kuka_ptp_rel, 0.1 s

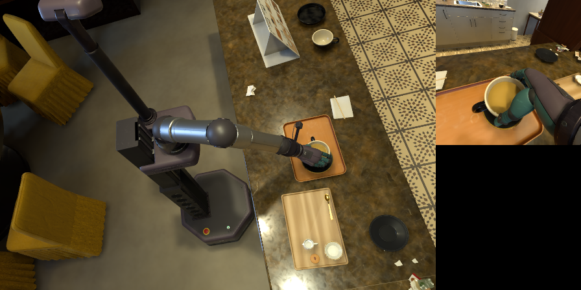R joints 34 59 25 96 22 -18 -3, 657 -113 102, 30 35 -89, 76 -65 0, 96, tips 14 -12 123, 21 108 123, 3 105 125, -13 100 121, -27 99 105. Torso joints 974. Base. Camera 440 -691 1532, -14 44 -89, 97 -13 -21

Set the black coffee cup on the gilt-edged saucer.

GRIP(88.5)
